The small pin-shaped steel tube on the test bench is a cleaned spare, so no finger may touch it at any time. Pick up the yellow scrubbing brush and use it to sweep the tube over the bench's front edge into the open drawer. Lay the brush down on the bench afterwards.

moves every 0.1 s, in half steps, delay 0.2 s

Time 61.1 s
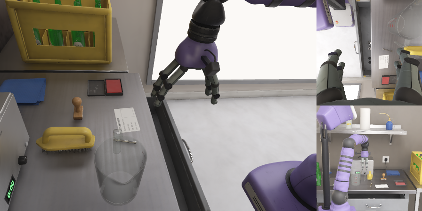C539 R527574354500600500403500477126t518426647i518574647m482574647r482426647e609508343

hold
R488500501500504500500t500506500i500494500m500494500r500506500
R468504502498508500500t500512500i500489500m500489500r500511500
R450508506496518502500t500511500i500489500m500489500r500511500
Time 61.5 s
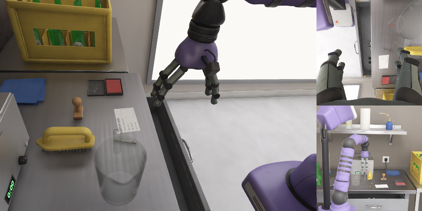C539 R527574354500600500403500477126t518426647i518574647m482574647r482426647e609508343

R440510509494528502500t500509499i500490499m500490499r500510499
R439510511494538504500t500506500i500489500m500489500r500511500
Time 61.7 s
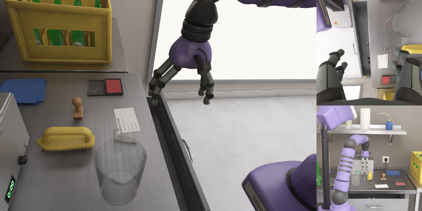C539 R522575355500600499402500482114t518435647i518565647m482565647r482435647e606510343

R435512511494544506500t500505500i500489500m500489500r500511500
R437512511492546507500t500505500i500488500m500488500r500512500
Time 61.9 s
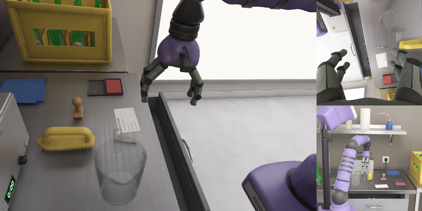C539 R515576356499600497400499494102t518441647i518559647m482559647r482441647e600513345

R437512511493550509500t500507500i500489500m500489500r500511500
R437514511495552508500t500508500i500489500m500489500r500511500
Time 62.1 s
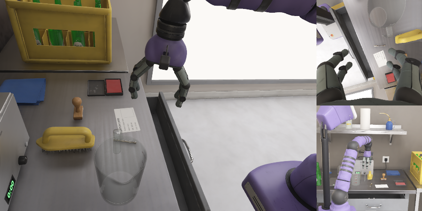C539 R508577357496600495401496512092t518444647i518552647m482552647r482448647e594516346

R438514507495554510500t500508500i500488500m500488500r500512500
R436514505495556512500t500509500i500488500m500488500r500512500
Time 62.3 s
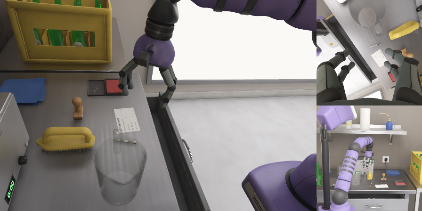C539 R501578358492599494405494531080t518448647i518545647m482545647r482455647e589520347

R438514503495556512500t500509500i500495500m500495500r500505500
R438518503497556512500t500509500i500495500m500495500r500505500
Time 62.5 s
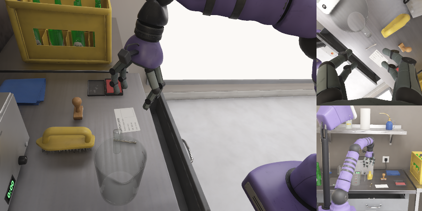C539 R494580359487599494414492550068t518454647i518537647m482537647r482463647e584524347

R438522499499554512500t500511500
R441526494501552510500t500504499i500491498m500491498r500509498
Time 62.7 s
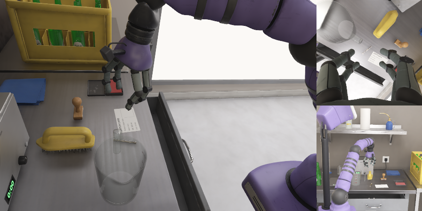C539 R487582359481598496427489568058t518460647i518534647m482534647r482466647e581527346

R443530492501552510500t500512497i500478494m500478494r500522494
R447536488501548512500t500501500i500499500m500499500r500501500
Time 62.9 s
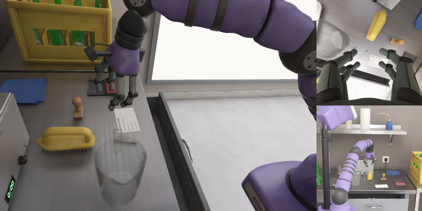C539 R480584359477597500443487581049t518466647i518531647m482531647r482469647e577531345

R455544483503544510500t500501501i500507502m500507502r500493502
R462550481503538508500
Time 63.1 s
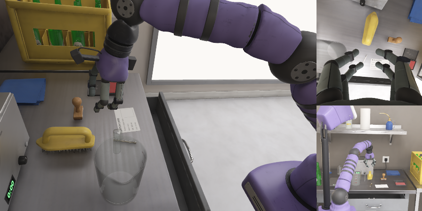C539 R473588358474596505461485591032t518472645i518519644m482519644r482481644e572535342

R471554482503532508500
R481550487502522506500
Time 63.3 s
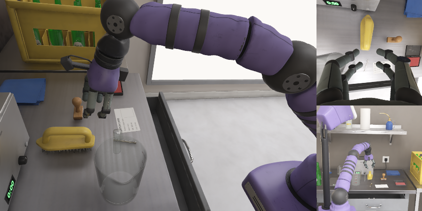C539 R468593356472595510476483596041t518470646i518527646m482527646r482473646e569539339

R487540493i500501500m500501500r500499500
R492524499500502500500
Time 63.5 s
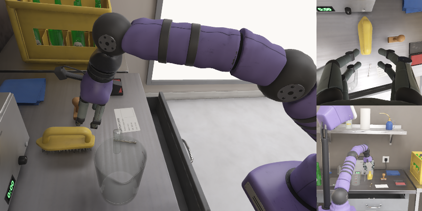C539 R466600354471595514487482598044t518470647i518529647m482529647r482471647e567542336

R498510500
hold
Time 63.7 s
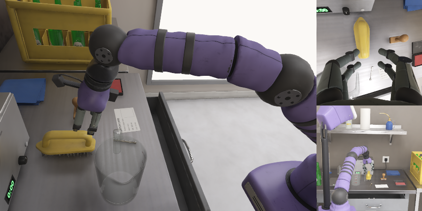C539 R464604354471594515490481598044t518470647i518530647m482530647r482470647e565544335

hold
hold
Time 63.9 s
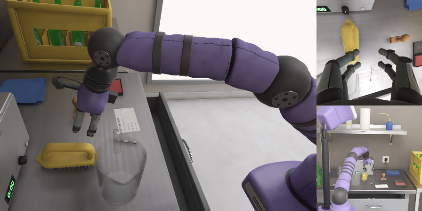C539 R464604354471595515490481598044t518470647i518530647m482530647r482470647e565545335

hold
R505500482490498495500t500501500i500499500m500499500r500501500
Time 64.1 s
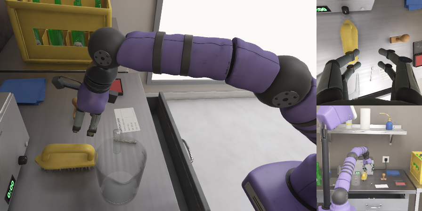C539 R464604354471595515490481598044t518470647i518530647m482530647r482470647e565545335

R509504463477496490500t500504499i500493499m500493499r500507499
R510512453467496484500t500501500i500499500m500499500r500501500
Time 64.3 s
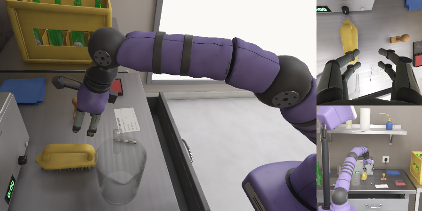C539 R464604353472595514489482598044t518470647i518530647m482530647r482470647e565545335

R512520451462496481500
R506532467473496486500
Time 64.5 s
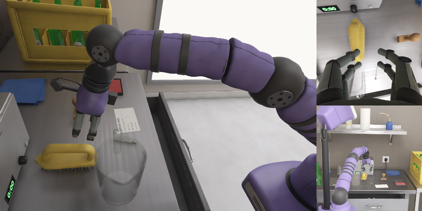C539 R466605348476597503487493599039t518472646i518527646m482527646r482473646e564547337

R497542484487498493500i500501500m500501500r500499500
R495540492
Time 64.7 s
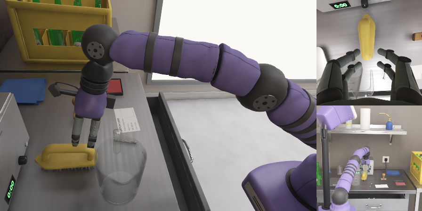C539 R467608343483598490486508599041t518472646i518528647m482528647r482472647e561553340

R496534494
R498516496
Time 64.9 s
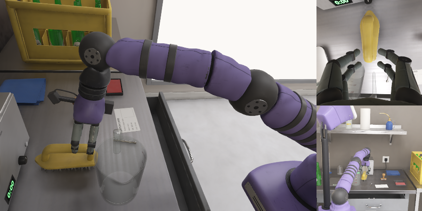C539 R466612342485598487486511598041t518471646i518528647m482528647r482472647e559557342

hold
hold
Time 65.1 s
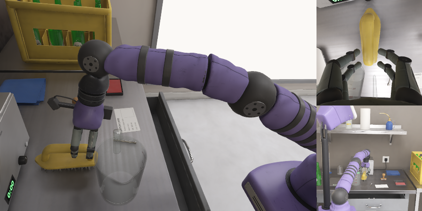C539 R466616341485598487486511598041t518471646i518528647m482528647r482472647e558558341

hold
hold
